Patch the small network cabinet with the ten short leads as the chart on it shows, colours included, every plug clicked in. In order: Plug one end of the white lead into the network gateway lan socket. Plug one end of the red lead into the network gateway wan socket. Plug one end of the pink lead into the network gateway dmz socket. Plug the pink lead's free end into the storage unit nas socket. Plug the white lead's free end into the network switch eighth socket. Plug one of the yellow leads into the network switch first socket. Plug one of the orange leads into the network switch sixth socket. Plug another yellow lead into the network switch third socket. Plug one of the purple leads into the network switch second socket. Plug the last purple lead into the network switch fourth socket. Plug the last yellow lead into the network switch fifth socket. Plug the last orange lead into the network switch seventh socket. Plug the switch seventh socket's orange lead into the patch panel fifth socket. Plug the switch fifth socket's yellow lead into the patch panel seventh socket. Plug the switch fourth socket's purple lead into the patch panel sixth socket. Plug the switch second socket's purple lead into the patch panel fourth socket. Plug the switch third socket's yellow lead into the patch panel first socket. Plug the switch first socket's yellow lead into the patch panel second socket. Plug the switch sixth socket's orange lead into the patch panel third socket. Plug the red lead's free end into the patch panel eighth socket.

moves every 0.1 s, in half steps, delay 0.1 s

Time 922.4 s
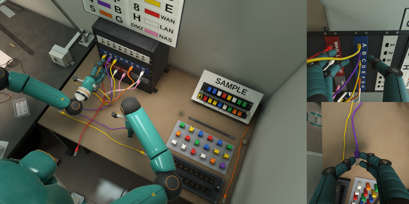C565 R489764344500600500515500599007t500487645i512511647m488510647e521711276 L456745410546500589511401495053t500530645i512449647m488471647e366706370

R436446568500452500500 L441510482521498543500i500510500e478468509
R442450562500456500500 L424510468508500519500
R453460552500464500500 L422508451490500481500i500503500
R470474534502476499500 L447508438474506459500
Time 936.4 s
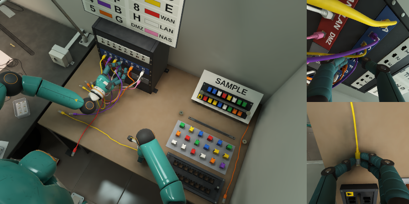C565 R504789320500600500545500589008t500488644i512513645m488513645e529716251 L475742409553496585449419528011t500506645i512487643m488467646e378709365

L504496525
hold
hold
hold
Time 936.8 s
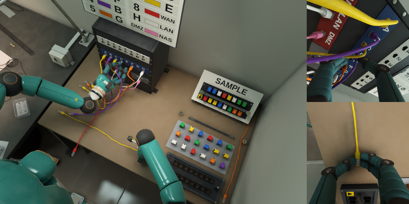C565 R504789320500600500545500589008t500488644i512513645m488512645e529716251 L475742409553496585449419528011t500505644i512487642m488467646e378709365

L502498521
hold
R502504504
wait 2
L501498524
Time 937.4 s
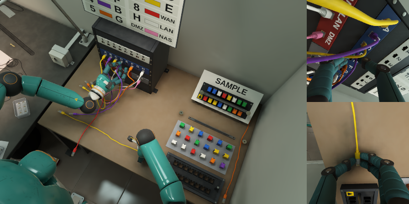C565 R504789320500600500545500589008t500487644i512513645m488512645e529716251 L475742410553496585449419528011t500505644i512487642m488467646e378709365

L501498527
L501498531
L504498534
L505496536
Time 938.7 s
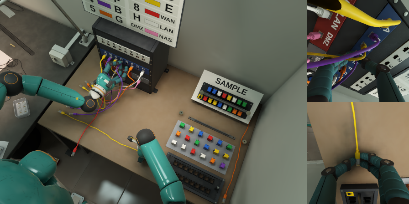C565 R504789320500600500545500589008t500487644i512512645m488512645e529716251 L475742411553495585449419527011t500505644i512487642m488467646e379708365

hold
hold
Lt500502498i500498502m500514500
Lt500529500i500481504m500507500
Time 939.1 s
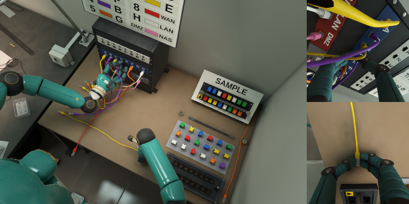C565 R504789320499600499545501589008t500487644i512512645m488512645e529716251 L475742410552495585449418527011t500505645i512487643m488467647e379709365

Lt500534499i500478504m500503500
Lt500526500i500479502m500497500
Lt500506500i500495500m500496500
Lt500496501i500502500
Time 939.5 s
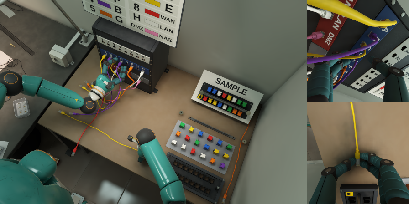C565 R504789320500600500545500589008t500487644i512512645m488512645e529716251 L475742409553495585449418527050t500536644i512466647m488473647e379709365

Lt500494501i500505500m500498500
hold
Lm500499500
L500500500
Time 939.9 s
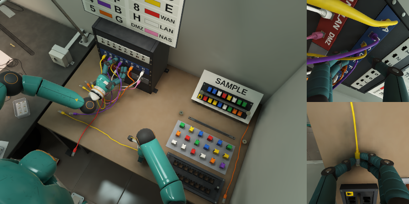C565 R504789320500600500545500589008t500487644i512512645m488512645e529716251 L475742409553495585449418527043t500530645i512470647m488471647e379709365

R501498502 L498500496502500504500
R501474502 L487500480508500516500
R498442505500496500500 L476500463517500532500
R487422518500486500500 L473500469523500544500m500501500
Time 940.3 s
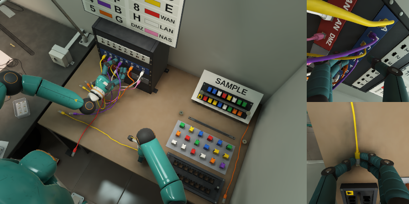C565 R505785320500600500545500589008t500487644i512512645m488512645e530714251 L473742406553496585456413524043t500530645i512471647m488470647e377706366

R474418532500476500500 L477504483525500552500e503458505
R460432553500468500500 L480504492526498554500
R447448571500462500500 L483504493527498556500
R442456578500462500500 L481506494527500556500
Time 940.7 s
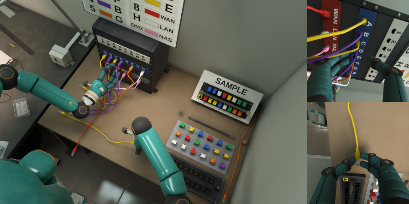C565 R498769329500600500527500596008t500487644i512512645m488512645e527709263 L468743402554500584493400505042t500530645i512471647m488471647e378698367

R442456578500462500500 L478502493526500554500i500500499
R443456575500462500500e459478585 L462504488524500550500e503460501
R443456575500464500500e455474582 L445508481521500541500e493464504
R443456575502464499500e447474580 L430508467505500509500
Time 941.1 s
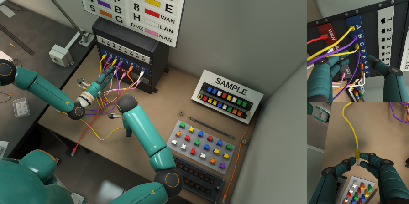C565 R485759346500600500498500600008t500487644i512512645m488512645e518705283 L462744400553504584531406485042t500530645i512472646m488471647e378689368

R442458574502464499500 L427510451486500478500
R450462565502468499500 L443512439476508463500
R463472549500476500500 L466518436468518460500i500499500
R482484525500486500500 L490522438464528462500
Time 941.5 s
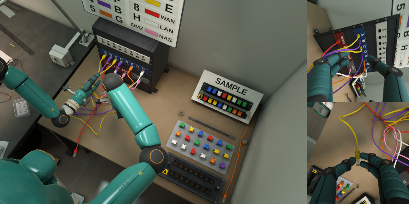C565 R475751360500600500475500597008t500487644i512512645m488512645e509701294 L449746391556505583520402492042t500530645i512471646m488471647e370692370

R495494507 L506526438464536467500
L512530437465540469500e463520506
L512530437464542469500e466520504
L519526447465542471500
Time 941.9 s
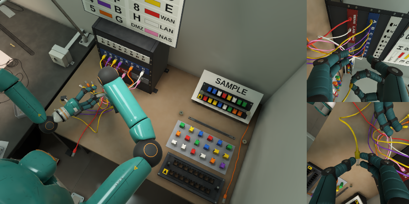C565 R472749363500600500469500595008t500487644i512512645m488512645e506700297 L449751376576508564495402517042t500530645i512471646m488471647e360697372

L528520458466540470500
L539512475471534475500
R500502500 L541506488476528481500
L528500497487518489500
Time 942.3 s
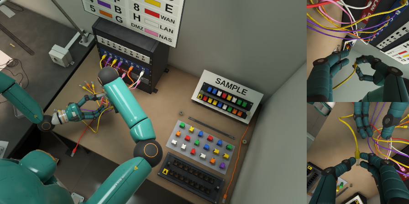C565 R472749363500600500469500595008t500487644i512512645m488512645e506700297 L455756367592503538484412544042t500530645i512471646m488471647e355702372

hold
hold
hold
hold
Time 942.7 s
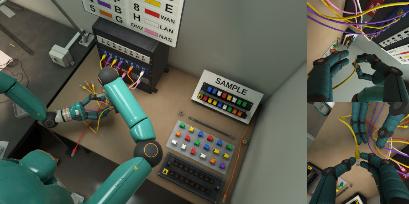C565 R472749363500600500469500595008t500487644i512512645m488512645e506700297 L459756366595500531484415550042t500530645i512471646m488471647e355703372

hold
R499498498
hold
hold
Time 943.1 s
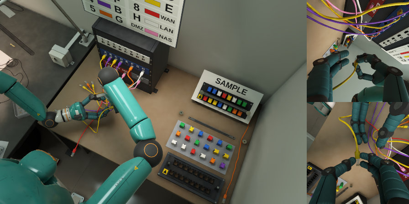C565 R472749363500600500469500595008t500487644i512512645m488512645e506700297 L459756366595500531484415550042t500530645i512471646m488471647e355703372

hold
hold
hold
hold
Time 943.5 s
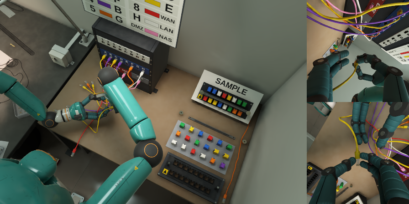C565 R472749363500600500469500595008t500487644i512512645m488512645e506700297 L459756366595500531484415550042t500530645i512471646m488471647e355703372

hold
hold
hold
hold
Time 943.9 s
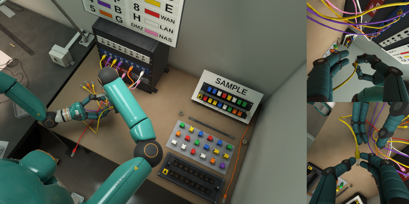C565 R472749363500600500469500595008t500487644i512512645m488512645e506700297 L459756366595500531484415550042t500530645i512471646m488471647e355703372

hold
hold
hold
hold
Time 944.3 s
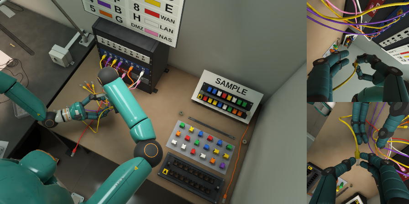C565 R472749363500600500469500595008t500487644i512512645m488512645e506700297 L459756366595500531484415550042t500530645i512471646m488471647e355703372

hold
hold
hold
hold
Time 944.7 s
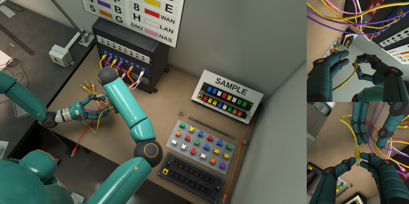C565 R472749363500600500469500595008t500487644i512512645m488512645e506700297 L459756366595500531484415550042t500530645i512471646m488471647e355703372

hold
hold
hold
Rt500507497i500495499m500496499
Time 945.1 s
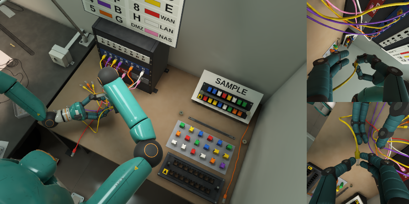C565 R472749363500600500469500595008t500487644i512512645m488512645e506700297 L459756366595500531484415550042t500530645i512471646m488471647e355703372

hold
hold
hold
hold
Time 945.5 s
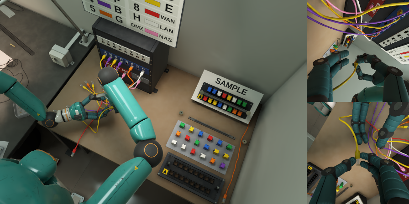C565 R472749363500600500469500595008t500488644i512513646m488512646e506700297 L459756366595500531484415550042t500530645i512471646m488471647e355703372

hold
hold
hold
hold
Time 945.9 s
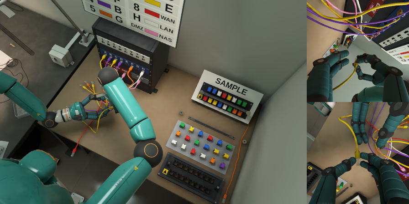C565 R472749363500600500469500595008t500488644i512513646m488512646e506700297 L459756366595500531484415550042t500530645i512471646m488471647e355703372

hold
hold
hold
Ri500494498
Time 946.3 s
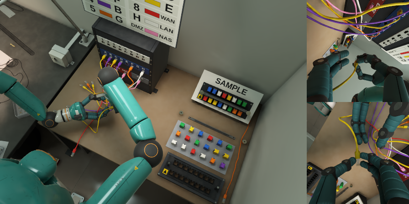C565 R472749363500600500469500595008t500488644i512513646m488512646e506700297 L459756366595500531484415550042t500530645i512471646m488471647e355703372

hold
hold
hold
hold
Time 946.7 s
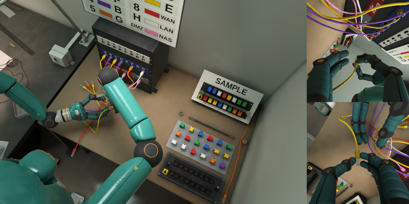C565 R472749363500600500469500595008t500488644i512512646m488512646e506700297 L459756366595500531484415550042t500530645i512471646m488471647e355703372

hold
hold
hold
hold
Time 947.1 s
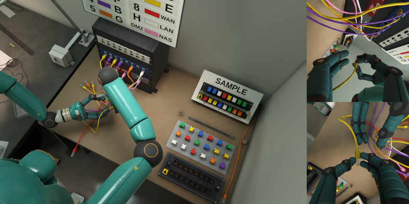C565 R472749363500600500469500595008t500488644i512512646m488512646e506700297 L459756366595500531484415550042t500530645i512471646m488471647e355703372

hold
hold
hold
hold
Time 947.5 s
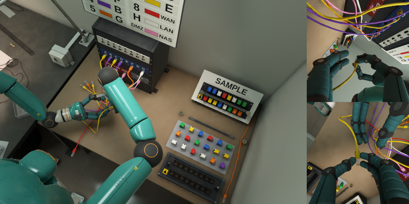C565 R472749363500600500469500595008t500488644i512512646m488512646e506700297 L459756366595500531484415550042t500530645i512471646m488471647e355703372

hold
hold
hold
hold
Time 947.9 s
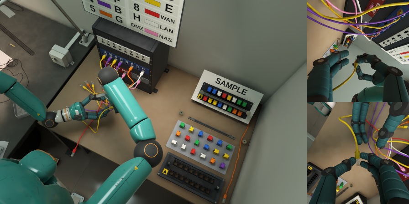C565 R472749363500600500469500595008t500488644i512512646m488512646e506700297 L459756366595500531484415550042t500530645i512471646m488471647e355703372

hold
L508492485500502500500t500495500i500504500m500505500e512490501
L515482469499506503500
L522478464500508504500t500495500m500505500
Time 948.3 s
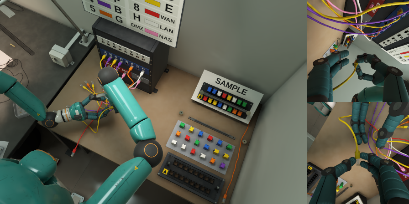C565 R472749363500600500469500595008t500488644i512512646m488512646e506700297 L460754364595500530485415550038t500528645i512472646m488473647e357701372

L525478466502506504500t500499500i500499500m500501500
Ri500493497m500495498 L533486481502504504500t500492498i500506499m500507498
L538494498t500499500i500502500m500501500
L525498505t500494499i500504500m500505499
